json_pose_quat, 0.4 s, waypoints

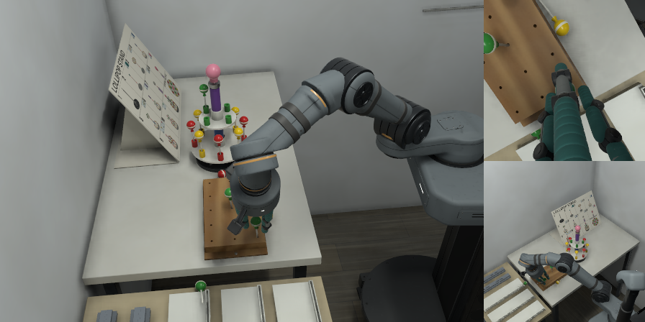R 559 218 83, 2 -36 -93, -96 -28 9, 36. Base. Camera 522 1007 906, 6 -77 -63, -100 -4 -4
{"arm": {"position": [0.559, 0.218, 0.083], "rotation": [0.143, 0.792, -0.583, 0.116], "gripper": 0.036}, "base": [0.000, 0.000, 0.000]}

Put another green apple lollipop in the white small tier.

{"arm": {"position": [0.560, 0.218, 0.083], "rotation": [0.143, 0.790, -0.585, 0.116], "gripper": 0.016}}
